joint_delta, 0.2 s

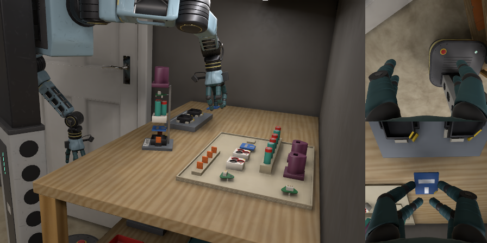R joints 90 51 -109 91 77 -73 16, 524 -314 951, 9 -19 -98, 88 47 0, 40, tips 19 -27 131, 19 29 131, -19 14 128, -19 -14 128. L joints -9 38 -56 78 -161 43 -41, 182 249 588, 0 0 -100, 0 -100 0, 112, tips 19 66 131, 19 -66 131, -19 -66 131, -19 66 131. Torso joints 792. Base. Camera -372 -1151 1224, 63 73 -27, 77 -64 5

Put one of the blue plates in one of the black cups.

R497370495487475469623485t500510498i500484497m500499500r500500500 L501499500497500499499500r500500500 B500500500
